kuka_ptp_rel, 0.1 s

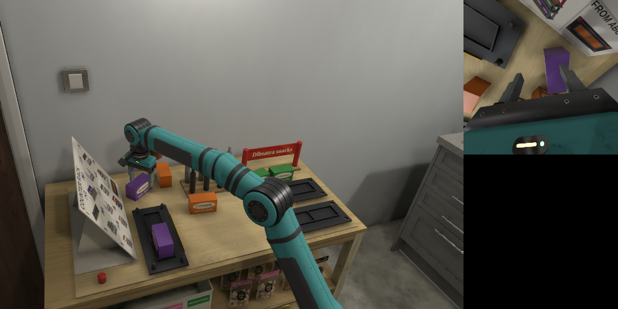R joints -38 32 61 -1 85 75, 783 562 99, 2 -1 -100, 60 80 1, 73. Camera -411 613 985, 80 -28 -53, -26 -96 10

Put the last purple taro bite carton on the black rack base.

PTP_REL {A1 0.22, A2 0.98, A3 -1.58, A4 0.07, A5 0.70, A6 0.65}
